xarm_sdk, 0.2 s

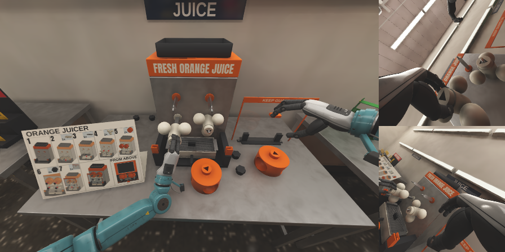R 497 -279 342, 45 37 -82, 63 52 58, 63, tips 15 8 124, 24 85 125, 6 86 125. L 537 90 201, 99 9 7, 4 32 -95, 36, tips 15 -20 124, 24 -72 125, 7 -71 125. Base. Head 3 39. Camera 165 4 594, 77 4 -63, 5 -100 0
right.set_servo_cartesian([497.1, -279.3, 341.6, 144.7, -0.1, 129.3])
right.set_gripper_position(553)
right.move_thumb(14.9, 8.2, 124.0)
right.move_index(24.3, 85.4, 125.3)
right.move_middle(6.3, 85.9, 124.9)
left.set_servo_cartesian([537.0, 90.1, 201.3, -85.6, 18.1, -83.3])
left.set_gripper_position(323)
left.move_thumb(14.9, -20.0, 124.1)
left.move_index(23.9, -71.6, 125.3)
left.move_middle(6.8, -71.4, 125.1)
base.move(0.0, 0.0, 0.0)
head.move(2.8, 39.4)

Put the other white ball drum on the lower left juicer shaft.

right.set_servo_cartesian([496.8, -279.1, 341.8, 144.7, -0.1, 129.3])
right.set_gripper_position(554)
right.move_thumb(15.0, 7.6, 124.0)
right.move_index(24.3, 86.0, 125.3)
right.move_middle(6.3, 85.8, 124.9)
left.set_servo_cartesian([560.4, 90.3, 201.9, -85.3, 18.1, -83.2])
left.set_gripper_position(191)
left.move_thumb(16.6, -44.3, 117.8)
left.move_index(22.4, -60.4, 122.5)
left.move_middle(6.6, -61.1, 121.8)
base.move(0.1, 0.1, 0.0)
head.move(2.7, 39.4)
